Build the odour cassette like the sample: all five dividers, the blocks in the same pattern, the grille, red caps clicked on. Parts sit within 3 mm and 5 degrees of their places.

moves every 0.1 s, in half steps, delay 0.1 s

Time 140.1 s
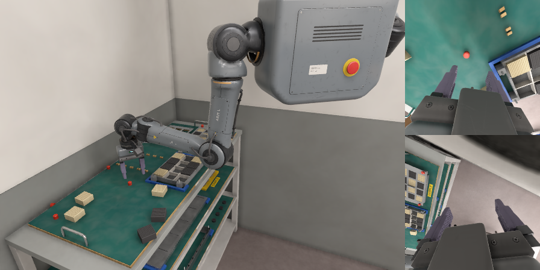C524 R597569590500600500599500517094e650483540 L423649476500600501590500544063e507606442

L415500458500464503500
L415498458500464503500
L415500458500464500500
L413500457500466500500
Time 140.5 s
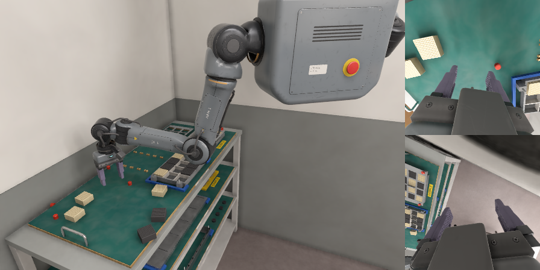C524 R597569590500600500599500517094e650483540 L402649466499600501572500570063e489602447

L415498458500466500500
L422502460499466499500
L435510466499472499500
L452518476499480501500
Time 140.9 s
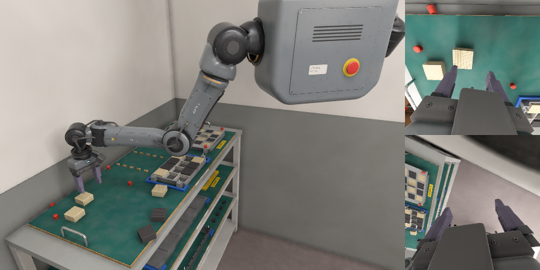C524 R597569590499600500599501517094e650483540 L384650457500600500553500585063e473595449

L475522487499488501500
L492518497500496500500
L500510500
L500502500
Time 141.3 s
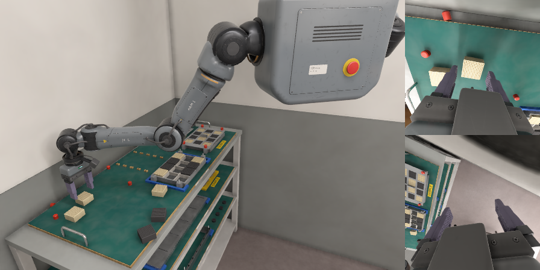C524 R597569590500600500599500517094e650483540 L381654455500600500548500588063e470592450

hold
hold
L500506500
L500512500
L500516500
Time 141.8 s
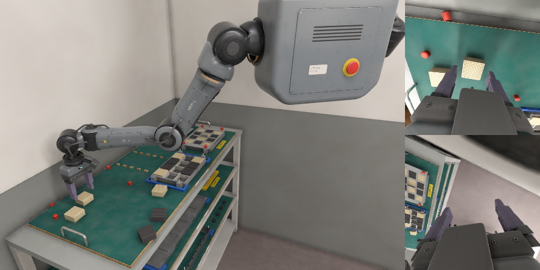C524 R597569590500600500599500517094e650483540 L381654455500600500548500588063e470592451

L501518499500502500500
L501516499
L501512501
hold
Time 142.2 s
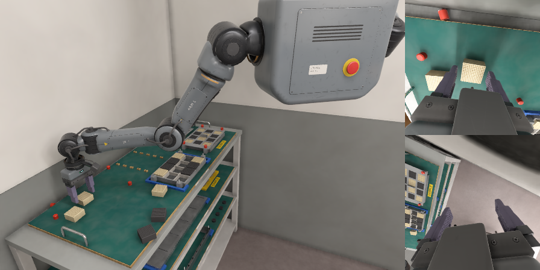C524 R597569590500600500599500517094e650483540 L381658455500600500549500587063e470592451

hold
L499500499499500501478
hold
hold
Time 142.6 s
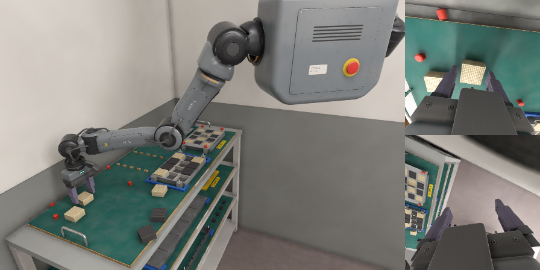C524 R597569590500600500599500517094e650483540 L381658455500600500549500587063e470592451

hold
hold
hold
hold
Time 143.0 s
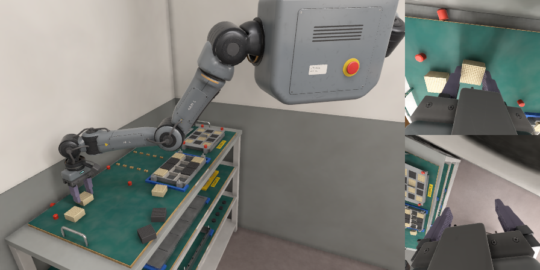C524 R597569590500600500599500517094e650483540 L381658455500600500549501587047e470592451

hold
L500500500501500499493
L500500500501500499504
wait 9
Le509506489
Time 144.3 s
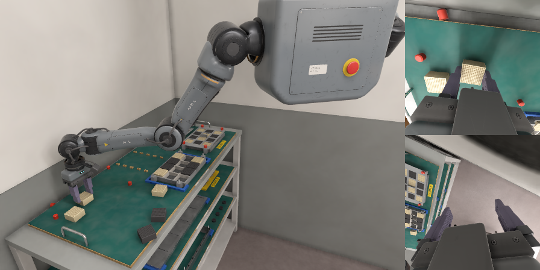C524 R597569590500600500599500517094e650483540 L381658455500600500549500587046e470592451

L500496500
L503486497
L503470503501500501500
L508452506500500503500
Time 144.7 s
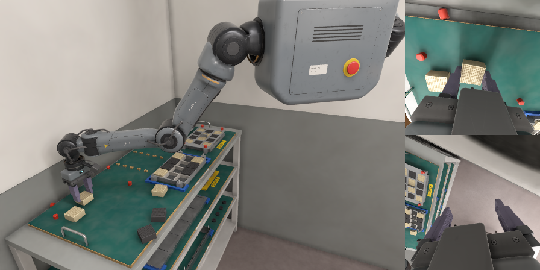C524 R597569590500600500599500517094e650483540 L381657455500600500549500587046e471593450

L521444511500500503500
L545458524501498504500
L570478537501498504500
L588494545501498504500
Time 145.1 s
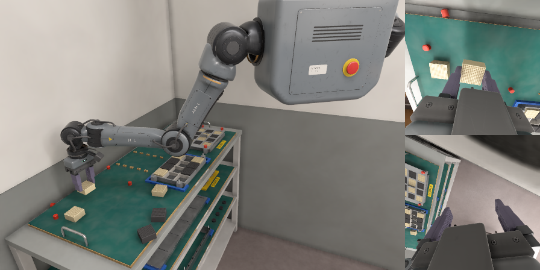C524 R597569590500600500599500517094e650483540 L386646458497600501548501588046e477597448

L593500551502498506500
L595500552502496506500
L596500551e585518484
L598502550503498500500e578512482
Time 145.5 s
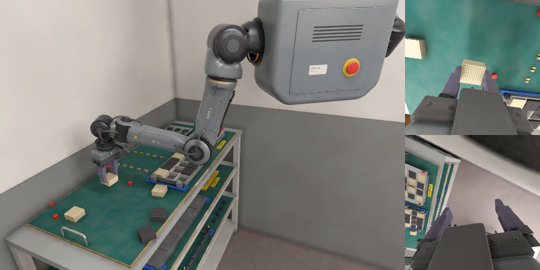C524 R597569590500600500599500517094e650483540 L406645469492600501546502589046e496604445

L597502553e569508476
L596502551504498499500e560504471
L596500551e553500466
L596500551503498497500
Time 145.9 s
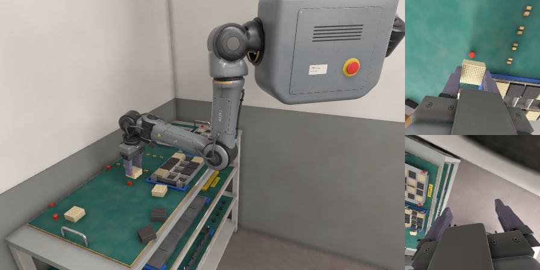C524 R597569590500600500599500517094e650483540 L428645480491600503545501589046e512606439

L596502551503498497500
L596500551503496497500
L595502550502496496500
L586506546500498494500
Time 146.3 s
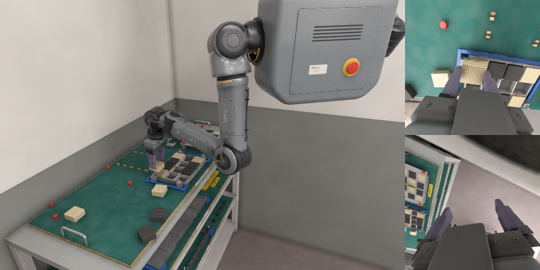C524 R597569590500600500599500517094e650483540 L450645492492600505543499590046e520605430

L571510538499500493500
L548520524496500493500
L525530510493500493500
L508526503495500494500
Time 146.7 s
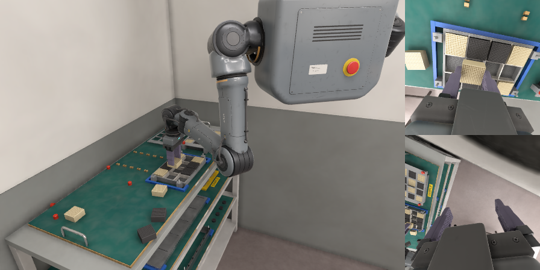C524 R597569590500600500599500517094e650483540 L465648500497600503542498591046e520604426

L503516500496500496500
L500508500
hold
hold
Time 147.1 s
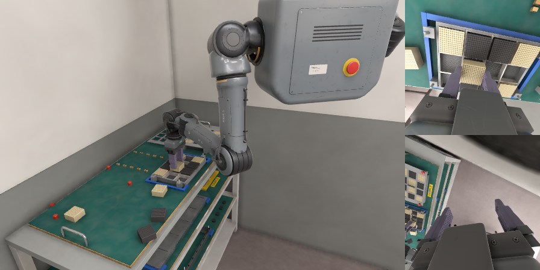C524 R597569590500600500599500517094e650483540 L467652500500600500542500591046e519604428

hold
L497502500
L497504500
L499508501
L500512500
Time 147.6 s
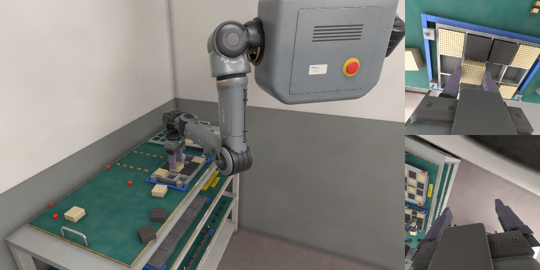C524 R597569590500600500599500517094e650483540 L466653500500600500542500591046e520604428

L500520500
L500526500
L503518500
L500506500499500501500
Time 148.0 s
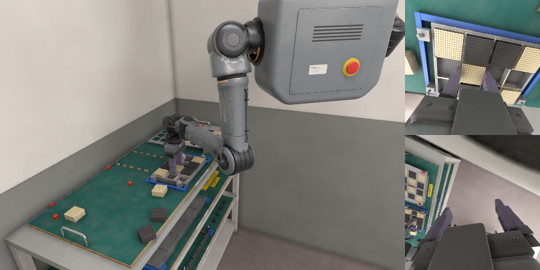C524 R597569590500600500599500517094e650483540 L467658500500600500542500591046e521605429

L500500500
hold
L501500499501500499510
L500500500500500500509
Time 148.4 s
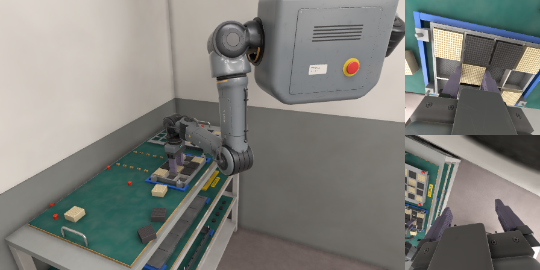C524 R597569590500600500599500517094e650483540 L466658500500600500542500591046e521605429

hold
L500500500500500500500
hold
hold
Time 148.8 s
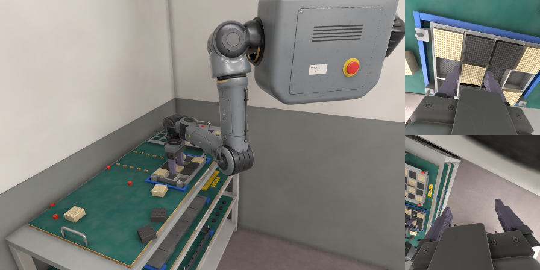C524 R597569590500600500599500517094e650483540 L467658500500600500542500591055e521605429

L500498500
L500490500
L500482500
L497472500
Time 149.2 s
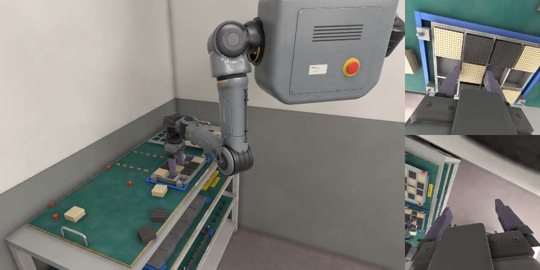C524 R597569590500600500599500517094e650483540 L467655500500600500542500591055e520604428

L499464499
L500468500
L500478500
L501488501
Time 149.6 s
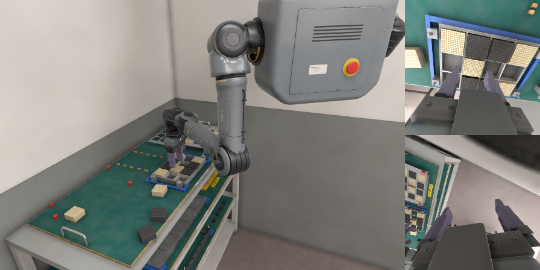C524 R597569590500600500599500517094e650483540 L466649500500600500542500591055e518604427

hold
hold
hold
B500500503
B500500514
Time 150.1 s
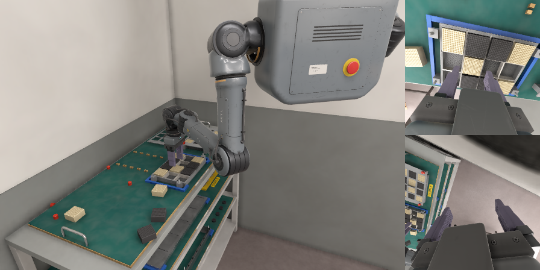C524 R597569590500600500599500517094e650483540 L466648500500600500542500591055e517604427

B500500530
B500500545
B500500556
B500500565
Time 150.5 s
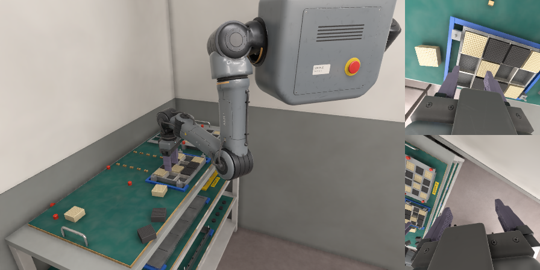C524 R582569591500600500596500527094e642483546 L461648488500600500532500595055e519604422

B500500569
B500500569
B500500565
B500500559
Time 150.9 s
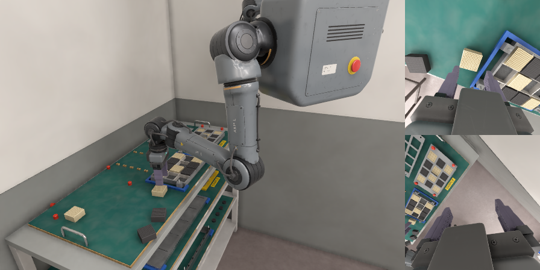C524 R547569588500600500587500549094e614483558 L454648460500600500509500600055e527604408

B500500548
B500500534
B500500519
hold
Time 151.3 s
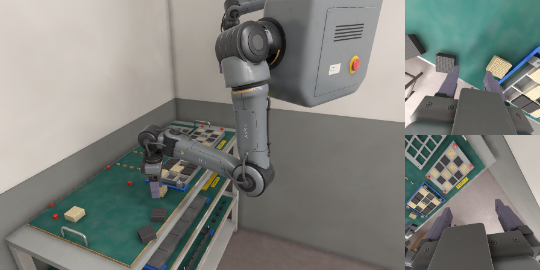C524 R532569584500600500582500558094e602483561 L453648446500600500498500600055e531604403

hold
hold
hold
hold
L497500503504504510508
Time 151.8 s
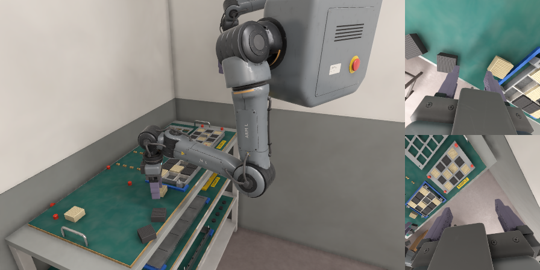C524 R532569584500600500581500558094e601483562 L454648446500600500498500600055e531604403

L494500505507510517500
L499502508506520513500
L499502511500528506500
L498502513497532503500
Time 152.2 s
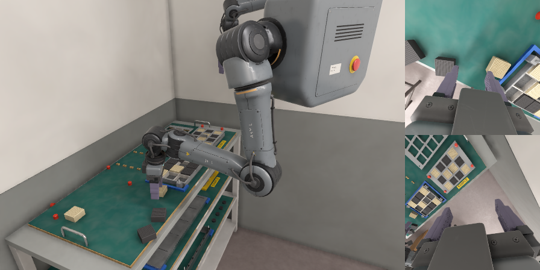C524 R532569584500600500581500558094e601483562 L453649447491600504509497600063e536604403

L496502511497534503500
L501502513497536500500
L499502514497536500500
L498502513497536500500
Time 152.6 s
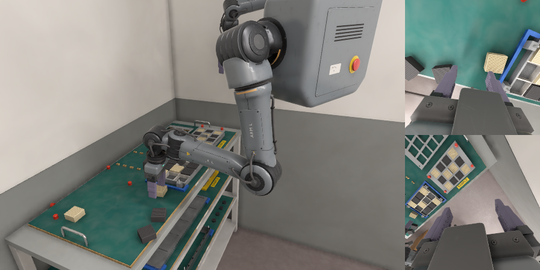C524 R532569584500600500581500558094e601483562 L453649450492600504535499594063e536604405

L499504511497536500500
L499504511497536503500
L499502514497536503500
L499502514497536500500
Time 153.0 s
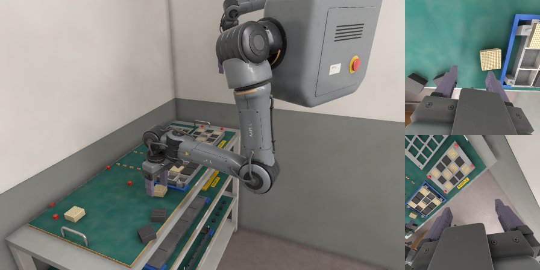C524 R532569584500600500581500558094e601483562 L452650453492600504557502582063e535604406

L498502513497536500500
L499502511499536501500
L501504513499536501500
L499504514497536500500
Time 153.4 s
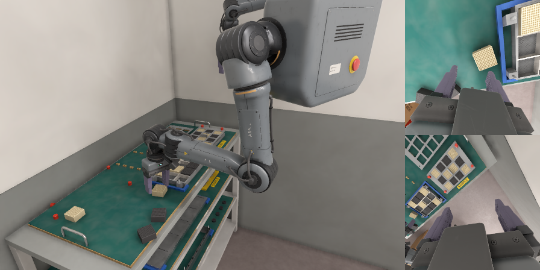C524 R532569584500600500581500558094e601483562 L452650456492600504580504560063e535605409

L498502513496536501500
L498502513497536500500
L501502513496536498500
L501502513495536497500
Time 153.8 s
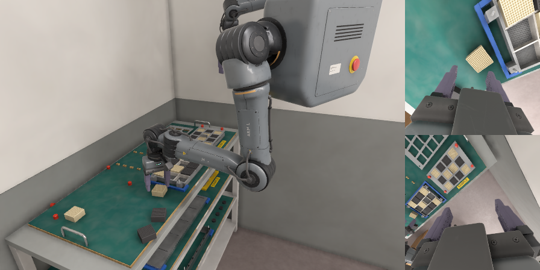C524 R532569584500600500581500558094e601483562 L452651459494600504593505536063e533605411

L499502511496536496500
L499502511496536493500
L502504511495536494500
L501502513496536496500
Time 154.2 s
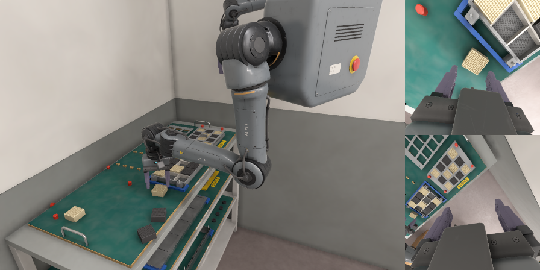C524 R532569584500600500581500558094e601483562 L452651461498600502599502512063e531606415

L499502511497536497500
L499504511499534499500
L499506511500528500500
L499508508500520500500
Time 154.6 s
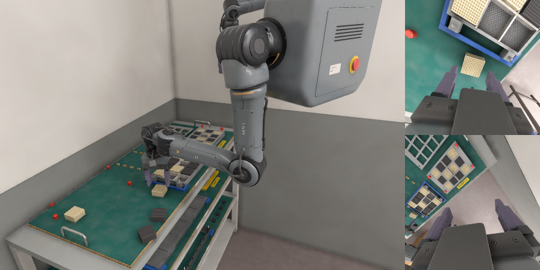C524 R532569584500600500581500558094e601483562 L452652464500600500598500481063e529606418

L500506503500512500500
L500504500
L500502500
hold
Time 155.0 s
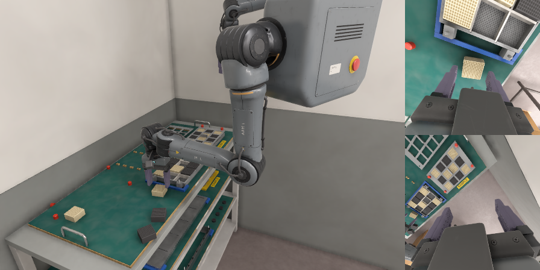C524 R532569584500600500581500558094e601483562 L452653465500600500597500474063e528606418

hold
L500504500
L501510499
L501516499500498500500
L501520499
